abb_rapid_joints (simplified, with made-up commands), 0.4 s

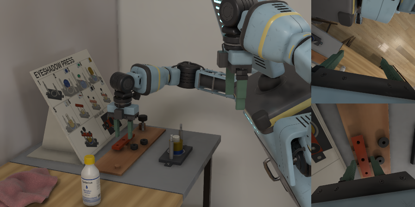R joints 125 48 -91 85 93 -93 -29, 577 -314 53, 0 0 -100, -91 40 0, 42. L joints 19 134 65 110 -30 107 -119, 283 231 370, 0 0 -100, 0 100 0, 110. Torso joints 369. Base. Camera 519 1249 693, -4 -95 -31, -100 4 -1
T_ROB_R: MoveAbsJ [124.9,47.6,-90.6,85.1,93.2,-93.5,-28.5], v10, fine, tool0;
T_ROB_R: g_MoveTo 42.3;
T_ROB_L: MoveAbsJ [18.5,133.7,65.1,109.8,-29.9,107.3,-118.9], v10, fine, tool0;
T_ROB_L: g_MoveTo 110.0;
Set_torso [369.3];
Set_base [0.0,0.0,0.0];

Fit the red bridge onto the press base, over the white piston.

T_ROB_R: MoveAbsJ [122.9,47.6,-90.8,85.3,92.0,-91.6,-28.5], v50, fine, tool0;
Set_base [-0.2,-0.1,0.0];
